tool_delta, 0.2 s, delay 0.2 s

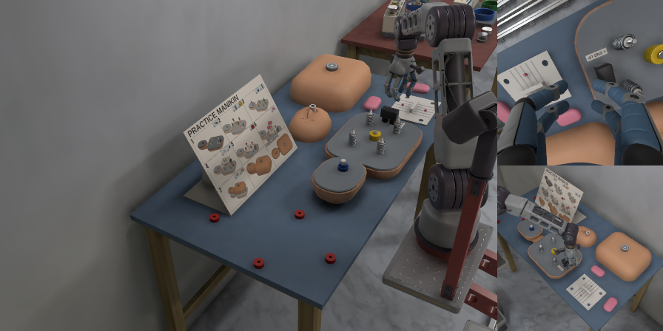R 499 965 1692, 1 100 -1, -82 0 -57, 36, tips 19 -25 146, 18 26 147, -18 26 147, -18 -26 146. Base. Camera 1108, -3 60 80, 100 5 0

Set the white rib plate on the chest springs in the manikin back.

R485436527501500560501t500499500i500501500m500500500r500500500 B500500500
